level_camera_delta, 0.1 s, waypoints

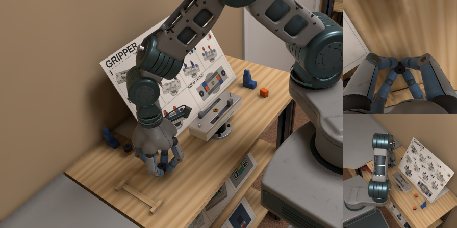R -123 692 624, 0 100 0, -26 0 -96, 19, tips 0 -18 157, 18 0 158, 0 20 157, -19 0 158. Base. Camera 722, -9 64 77, 99 14 0

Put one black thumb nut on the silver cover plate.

R505483504501489501485t500509496i483500492m500487494r515500492 B500500500
